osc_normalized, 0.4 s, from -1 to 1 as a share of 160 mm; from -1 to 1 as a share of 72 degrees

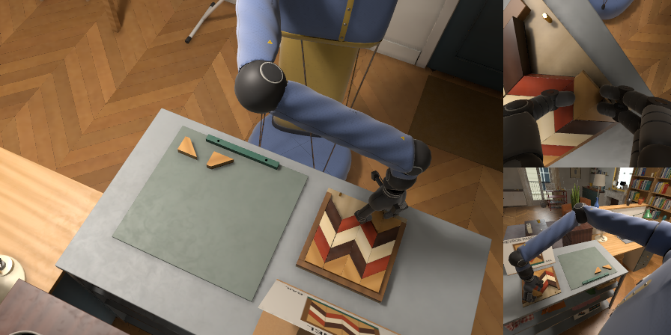R 650 251 39, 1 -1 -100, -52 85 -1, 36, tips 0 -30 159, 15 29 160, -15 27 160. Camera 1303 -52 1411, -48 -7 -88, -18 98 2

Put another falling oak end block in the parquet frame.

[0.009, 0.001, -0.014, 0.000, 0.000, 0.000, 0.53, 0.000, -0.046, 0.014, 0.000, 0.040, 0.013, 0.000, 0.027, 0.007]
